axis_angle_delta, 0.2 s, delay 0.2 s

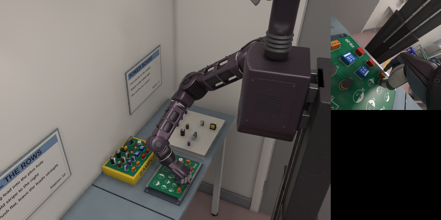R 302 -12 834, -5 7 -100, -100 5 6, 13, tips 13 21 104, 13 58 105, 5 37 59, -8 33 52, -18 34 48. Base. Camera 63 790 1792, 28 -76 -59, -94 -33 -3

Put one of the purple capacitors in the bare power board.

position: 0.1 -0.3 1.8; rotation: 0.02 0.01 -1.00 2.0; gripper: 1.3; thumb: 0.0 0.0 0.0; index: 0.0 0.0 0.0; middle: 0.0 0.0 0.3; ring: 0.0 0.0 0.3; little: 0.1 -0.1 0.3
